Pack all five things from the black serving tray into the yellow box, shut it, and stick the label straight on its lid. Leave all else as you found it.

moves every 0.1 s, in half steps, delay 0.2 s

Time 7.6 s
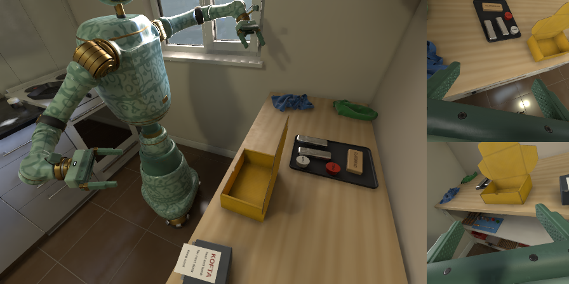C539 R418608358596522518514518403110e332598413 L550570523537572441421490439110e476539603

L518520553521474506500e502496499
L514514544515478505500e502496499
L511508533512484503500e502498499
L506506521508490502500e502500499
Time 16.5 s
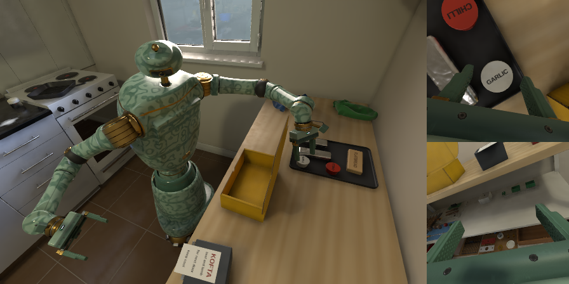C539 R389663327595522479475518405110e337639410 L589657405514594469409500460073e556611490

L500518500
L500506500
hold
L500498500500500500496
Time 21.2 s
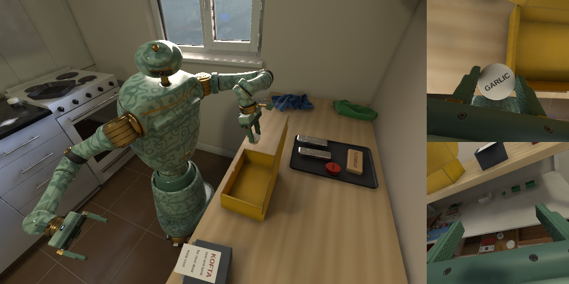C539 R389663327595522479474518405110e337639410 L536636416523596486444501417053e556598489

L462498395495492496500e464480397
L462498397495492496500
L462498397495492496500
L462498395495492496500e439478409
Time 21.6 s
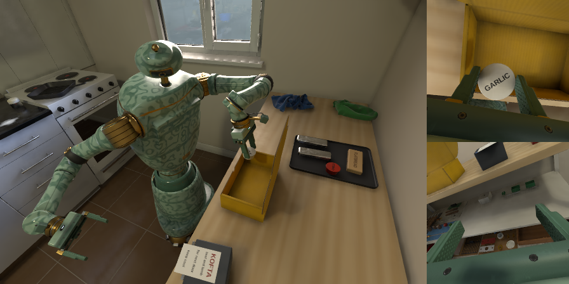C539 R389663327595522479474518405110e337640410 L527637393527595486450501413053e550595465

L464498397495494496500e435482416
L465498406495494496500
L472500425497494497500
L484498456
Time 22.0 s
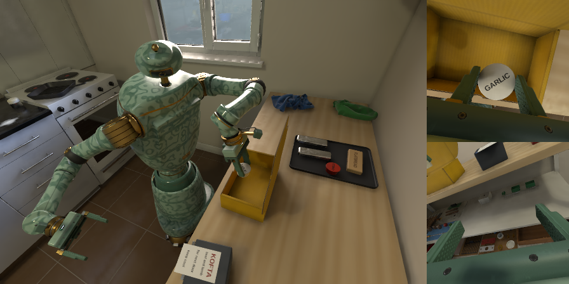C539 R389663327595522479474518405110e337639410 L519637371530594486455501411053e537591445

hold
hold
hold
L507526498
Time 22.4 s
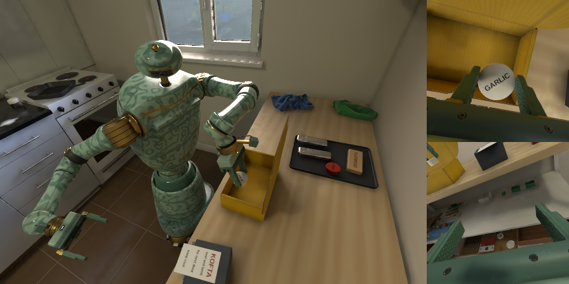C539 R389663327595522479474518405110e337640410 L516636363532594485457500410053e529591437

L514552496
L514564496e506526502
L509562498e504518501
L502558501
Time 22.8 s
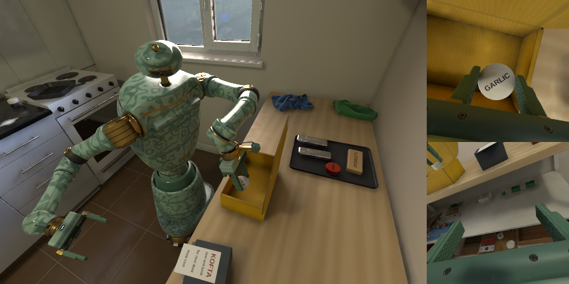C539 R389663327595522479474518405110e337640410 L518644363531594486457500410053e530595437

L500554500
L502546501
L499536502
L499528502
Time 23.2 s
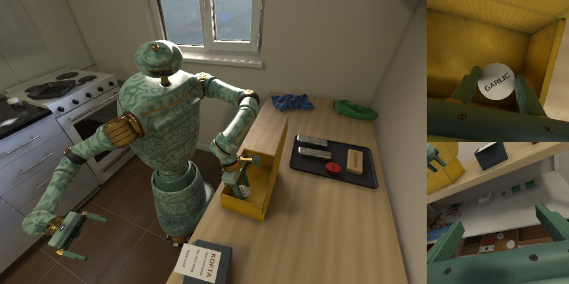C539 R389663327595522479474518405110e337639410 L519657362531594485457500410053e530600437

L500522500
L500514500
hold
L499504502
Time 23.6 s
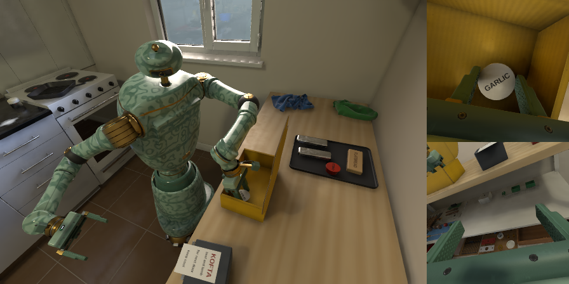C539 R389663327595522479475518405110e337639410 L519662362531594485457500410053e530605437

hold
L499504502500500500510
L499504502500500500509
hold
hold
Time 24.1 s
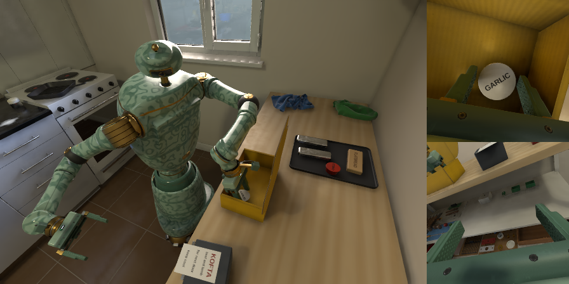C539 R389663327595522479475518405110e337640410 L519663363532594485457500410062e530605437

L500492500
L500466500
L498436501
L496410505
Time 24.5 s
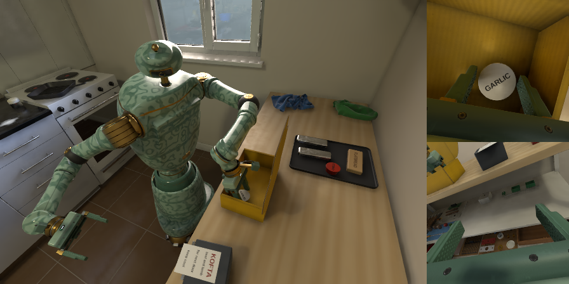C539 R389663327595522479475518405110e337639410 L519662362531594485457500410062e530605437

L498402512
L513420539501502502500
L529448569501506502500
L544476590501508502500
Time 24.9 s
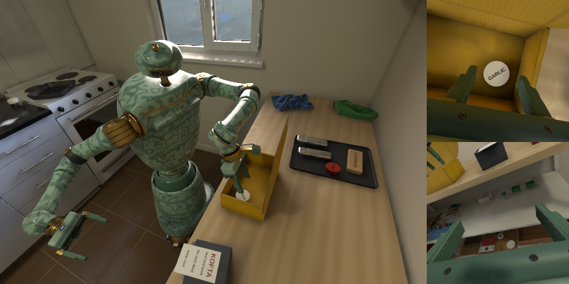C539 R389663327595522479475519405110e337639410 L519643364531594485457500410062e531594438

L548494598501510502503e568504593
L549504600501510502500
L549506602502510501500
L551504603504508501500
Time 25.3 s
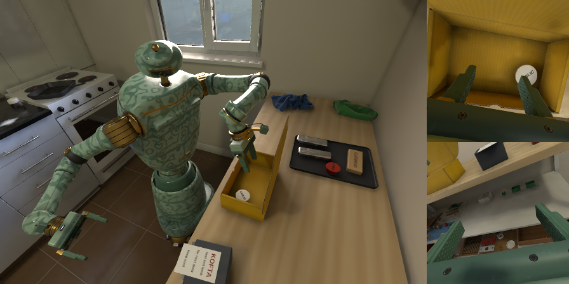C539 R389663327595522479475518405110e337639410 L528638383529594483451499413065e544590454

L551504603503508503500
L549504602503510503500
L549504602503510503503
L549504602502510501500
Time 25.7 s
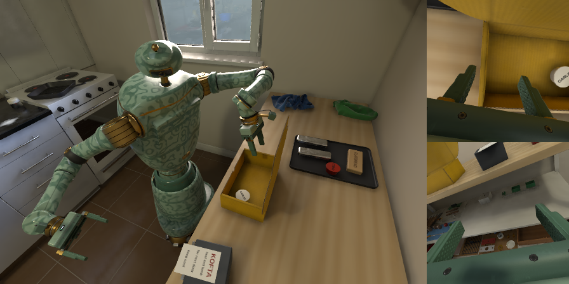C539 R389663327595522479475519405110e337639410 L539639405526595482445499417065e554591478

L551506601502510501503
L559506595502510501500
L572504580502512501500
L587506545498516499500
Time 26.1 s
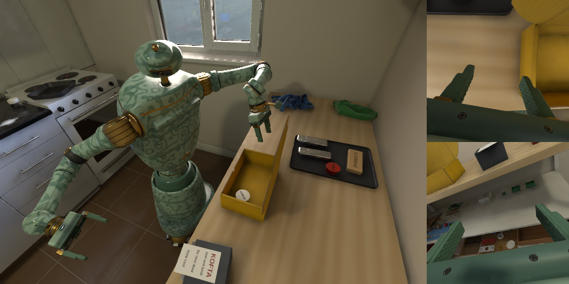C539 R389663327595522479475518405110e337639410 L550640426524595480438499421070e556594504

L599506504495520496500
L600506467495520494500
L594504443494518492500
L590504429492518491500
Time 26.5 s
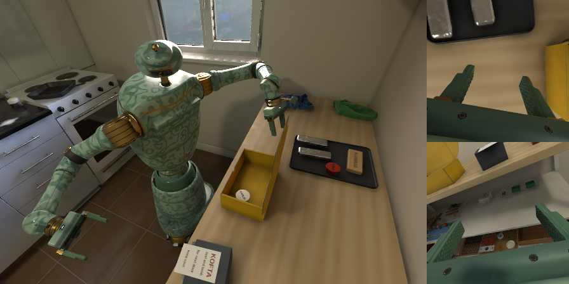C539 R389663327595522479475518405110e337639410 L569641433522594475429498430070e553597519

L589504426492518491500
L587504426492518491500
L587504426490518491500
L587504426490518491500
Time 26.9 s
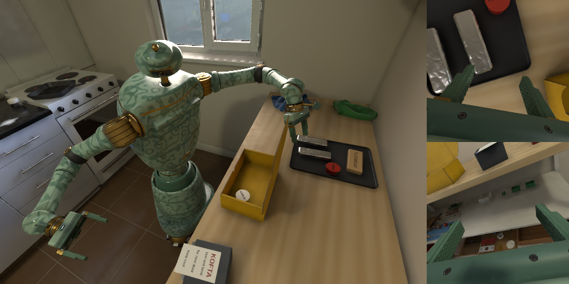C539 R389663327595522479474518405110e337639410 L589642418522592468419499441070e556599507

L587502426492516491500
L579502432492516493500
L565504444493514494500
L537502467495506494500
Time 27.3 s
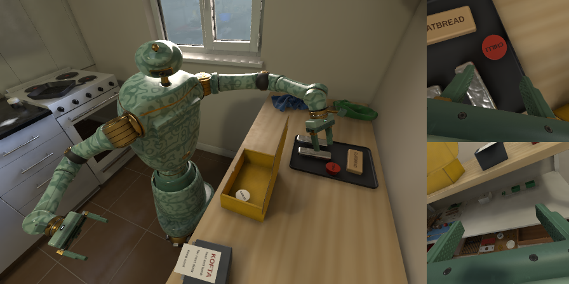C539 R389663327595522479474518405110e337639410 L607643403521589460412499452070e556601488

hold
hold
hold
L499500498
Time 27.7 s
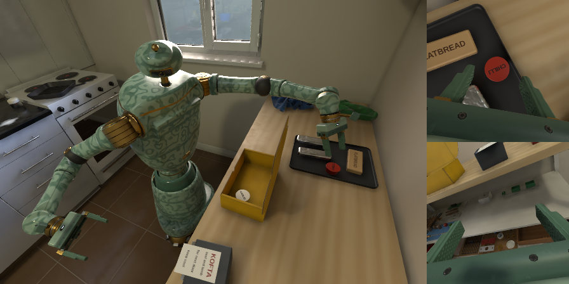C539 R389663327595522479474518405110e337639410 L614643397521587456410500456070e554601475

hold
hold
L499498498
hold
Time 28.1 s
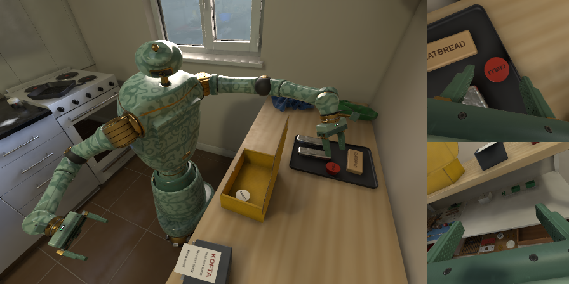C539 R389663327595522479475518405110e337639410 L614643397522587456410500456070e554601475

hold
hold
L502522492
L505544483
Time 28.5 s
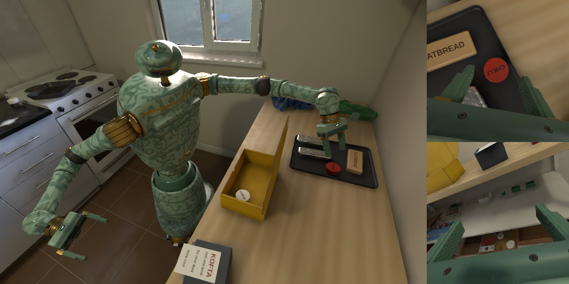C539 R389663327595522479475518405110e337639410 L614643396522587456410500456070e554601474

L506552479
L505548483
L503542488
L502536492
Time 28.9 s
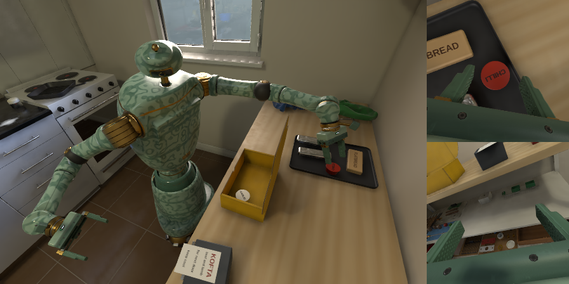C539 R389663327595522479474518405110e337639410 L615652393521587456410500456070e552605469

L502534494
L504530495
L502518499
hold
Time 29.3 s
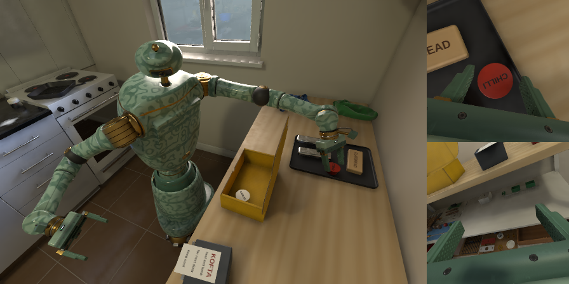C539 R389663327595522479474518405110e337639410 L616660391522587456410500456070e550609464

hold
hold
L500498500500500500496
hold
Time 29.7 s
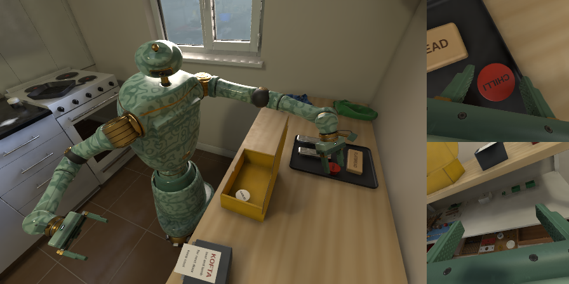C539 R389663327595522479475518405110e337639410 L616662391522587456410500456070e549610462

L498498499500500500496
hold
L499500502500500500496
hold
